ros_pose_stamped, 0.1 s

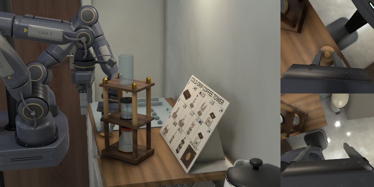R 241 -335 293, 0 0 -100, -20 -98 0, 110. L 348 103 30, -24 -33 -91, -81 59 0, 36. Base. Camera 172 -1631 712, 18 94 -28, 98 -19 -1
right_pose: {position: {x: 0.2414, y: -0.3350, z: 0.2931}, orientation: {x: -0.995, y: 0.102, z: 0.001, w: 0.001}}
right_gripper: {position: 0.1100}
left_pose: {position: {x: 0.3479, y: 0.1027, z: 0.0303}, orientation: {x: 0.441, y: -0.873, z: 0.093, w: 0.186}}
left_gripper: {position: 0.0359}
base: {forward: 0.0000, left: 0.0000, turn_left: 0.000}

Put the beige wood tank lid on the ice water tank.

right_pose: {position: {x: 0.2413, y: -0.3348, z: 0.2932}, orientation: {x: -0.995, y: 0.102, z: 0.001, w: 0.001}}
left_pose: {position: {x: 0.3480, y: 0.1027, z: 0.0303}, orientation: {x: 0.441, y: -0.873, z: 0.093, w: 0.186}}
left_gripper: {position: 0.0079}
